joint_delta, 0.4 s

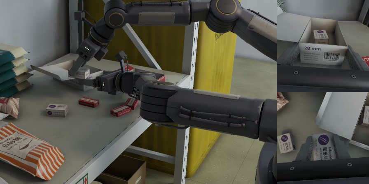R joints -14 70 25 34 -55 57 -156, 767 4 103, 55 10 -83, 17 -99 0, 39. L joints 2 91 55 61 4 -42 101, 770 -107 40, 95 -27 -15, -27 -96 0, 91. Torso joints 123. Camera 38 1147 584, 38 -84 -38, -91 -42 4

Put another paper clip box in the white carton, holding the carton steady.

R537537486375514535463497 L500500500500499500501498
